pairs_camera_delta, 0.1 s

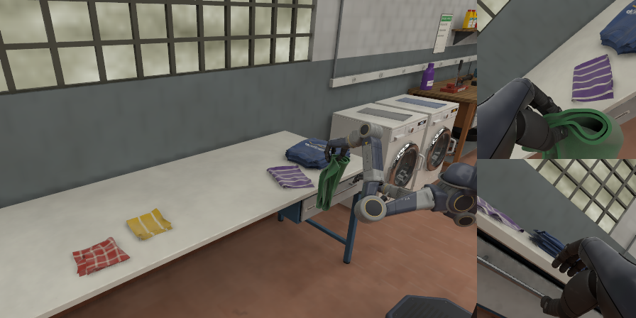R 635 148 1726, -47 35 81, -40 -90 16, 46, tips 15 16 124, 21 78 125, 4 78 125, -12 78 122, -27 81 109. L 419 2 1435, -15 82 56, 60 52 -60, 5, tips 14 -33 125, 21 -53 126, 4 -53 125, -13 -48 121, -27 -49 109. Base. Camera 1611, 0 -92 -40

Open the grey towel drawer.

R: position x=+0 y=+0 z=+0 grip=+1 thumb thumb_x=+0 thumb_y=+0 thumb_z=+0 index index_x=+0 index_y=+0 index_z=+0 middle middle_x=+0 middle_y=+0 middle_z=+0 ring ring_x=+0 ring_y=+1 ring_z=+0 little little_x=+0 little_y=+0 little_z=+0 | L: position x=+0 y=+0 z=+0 rotation rx=-0.1 ry=+0.0 rz=+0.0 grip=-5 thumb thumb_x=+3 thumb_y=-26 thumb_z=-10 index index_x=-1 index_y=+15 index_z=-6 middle middle_x=+0 middle_y=+6 middle_z=-3 ring ring_x=+0 ring_y=+1 ring_z=+0 little little_x=+0 little_y=+0 little_z=+0 | base forward=+0 left=+0 turn_left=+0.0
